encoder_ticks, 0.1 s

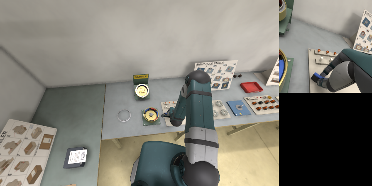R joints -4 70 124 -56 23, 479 53 838, 11 24 -96, 97 -25 5, 0, tips 15 36 125, 17 54 126, 6 43 68. Torso joints 817. Base. Head 14 55. Camera 10 190 1758, 56 14 -82, 24 -97 0
2007,2843,3457,1411,2305,0,15,36,125,17,54,126,6,43,68,817,0,0,2048,2207,2673

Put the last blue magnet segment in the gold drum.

2019,2892,3461,1299,2485,0,16,46,122,18,45,123,6,43,66,817,0,0,2048,2206,2673
